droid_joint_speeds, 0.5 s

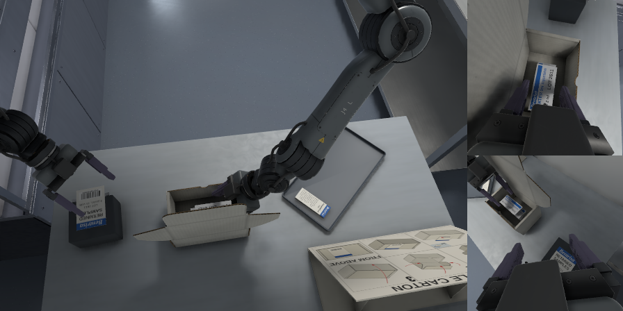R joints 11 34 -29 90 -54 -19 23, 460 -144 1063, 27 58 -77, 91 -41 0, 94. L joints 32 40 -79 74 -27 2 28, 420 143 950, 17 -59 -79, -96 -27 -1, 63. Torso joints 754. Base. Camera 691 207 1792, -45 -5 -89, -12 99 0

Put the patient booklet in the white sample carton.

[0.00, 0.00, 0.00, 0.00, 0.00, 0.00, 0.00, 0.00, -0.33, 0.45, 0.17, 0.59, 0.45, -0.39, 0.48, 0.33, 0.000, 0.000, 0.000, 0.000]
